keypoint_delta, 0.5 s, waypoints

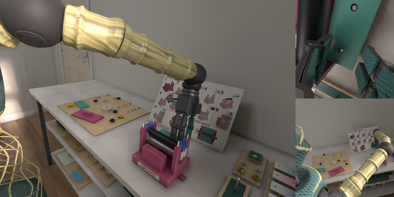R 148 325 502, -14 94 -30, 65 32 69, 49. Base. Camera 442, 2 35 94, 100 -7 0

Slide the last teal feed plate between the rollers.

R483433514477489477523511525
